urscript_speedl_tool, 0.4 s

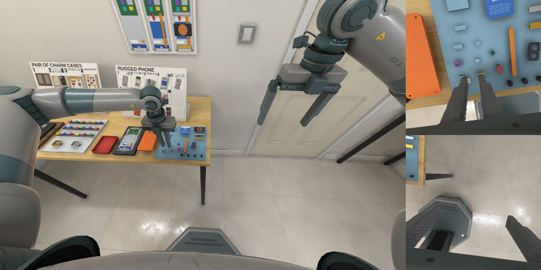R 255 294 321, 0 100 0, 100 0 -5, 128. L -181 527 405, -1 100 0, 100 1 -7, 21. Base. Camera 1383, 0 75 66, 100 0 0

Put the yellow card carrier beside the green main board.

speedl(in_tool([0.000, 0.000, 0.000, 0.00, 0.00, 0.00]), a=5) # right
rq_move(0) # right
speedl(in_tool([-0.002, 0.019, 0.026, 0.00, 0.00, 0.00]), a=5) # left
rq_move(214) # left
set_base([0.000, 0.000, 0.000])
